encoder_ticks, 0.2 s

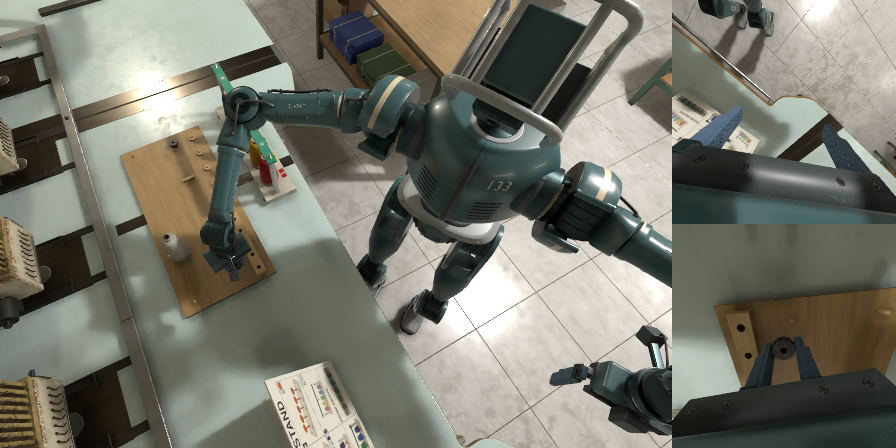R joints 80 68 -109 88 -93 62 -48, 436 -429 51, 0 0 -100, 94 -34 0, 29. L joints 122 75 -95 112 108 -111 40, 363 359 385, 0 0 -100, 0 100 0, 110. Torso joints 475. Base. Camera 623 -5 1068, -40 -22 -89, -53 85 3
2960,2818,811,3050,986,2755,1501,29,3435,2898,968,3318,3278,789,2502,110,475,0,0,2048

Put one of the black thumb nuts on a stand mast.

2981,2875,816,3118,971,2781,1494,26,3436,2898,968,3318,3278,789,2502,110,475,0,0,2048
